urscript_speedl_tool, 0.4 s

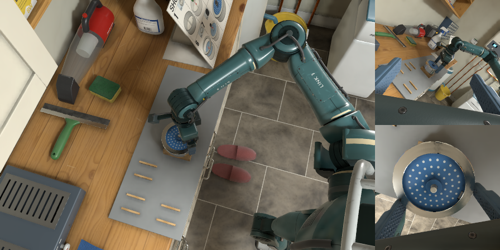R -40 982 406, 0 100 0, -30 0 95, 107. L -92 766 -80, -16 7 98, 89 -42 18, 110. Base. Camera 1064, -3 91 41, 100 4 0

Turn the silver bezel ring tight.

speedl(in_tool([0.014, -0.036, 0.001, 0.00, -0.01, 2.01]), a=5) # right
rq_move(20) # right
speedl(in_tool([0.000, 0.000, 0.000, 0.00, 0.00, 0.00]), a=5) # left
rq_move(0) # left
set_base([0.000, 0.000, 0.000])
